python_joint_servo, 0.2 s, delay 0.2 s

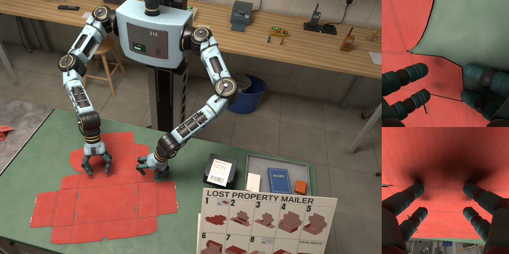R joints 65 13 -80 63 57 -59 -68, 614 -16 845, 37 21 -91, -50 86 -1, 48, tips 18 -34 131, 19 30 130, -19 33 131, -19 -33 131. L joints 72 45 -95 79 98 -51 -44, 545 181 826, 13 -38 -92, -28 87 -40, 37, tips 19 27 111, 19 -26 110, -19 -26 110, -19 27 111. Torso joints 717. Base. Camera 1155 529 1882, -65 -19 -74, -33 94 5
right.servo_j([1.138, 0.230, -1.400, 1.102, 0.998, -1.036, -1.182])
right.gripper.move(0.048)
right.move_thumb(0.018, -0.034, 0.131)
right.move_index(0.019, 0.030, 0.130)
right.move_middle(-0.019, 0.033, 0.131)
right.move_ring(-0.019, -0.033, 0.131)
left.servo_j([1.253, 0.783, -1.664, 1.372, 1.702, -0.897, -0.774])
left.gripper.move(0.037)
left.move_thumb(0.019, 0.027, 0.111)
left.move_index(0.019, -0.026, 0.110)
left.move_middle(-0.019, -0.026, 0.110)
left.move_ring(-0.019, 0.027, 0.111)
torso.move(0.717)
base.move(0.000, 0.000, 0.000)

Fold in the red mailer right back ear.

right.servo_j([1.123, 0.218, -1.403, 1.072, 0.999, -1.009, -1.199])
right.gripper.move(0.056)
right.move_thumb(0.018, -0.032, 0.132)
right.move_index(0.019, 0.041, 0.132)
right.move_ring(-0.019, -0.034, 0.131)
left.servo_j([1.263, 0.836, -1.714, 1.512, 1.488, -0.760, -0.622])
left.gripper.move(0.038)
left.move_thumb(0.019, 0.028, 0.112)
left.move_index(0.019, -0.027, 0.111)
left.move_middle(-0.019, -0.027, 0.111)
left.move_ring(-0.019, 0.032, 0.113)
torso.move(0.716)
base.move(0.000, 0.000, -0.001)
